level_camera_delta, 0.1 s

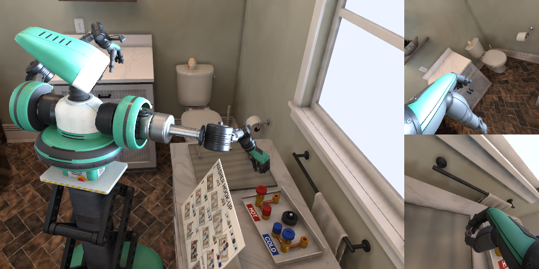R 316 1007 1207, 0 100 -1, 96 0 -27, 10, tips 15 34 124, 24 60 126, 7 59 125, -10 41 57, -22 41 52. L -394 647 1535, 0 100 0, -22 0 -97, 96, tips 15 12 123, 21 -106 124, 4 -106 125, -13 -107 122, -28 -104 102. Base. Camera 1884, 3 56 83, 100 -4 0

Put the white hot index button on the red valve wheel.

R496461459500529500490t501510497i499494498m500495498r499501499l500501499 L500500500 B500500500
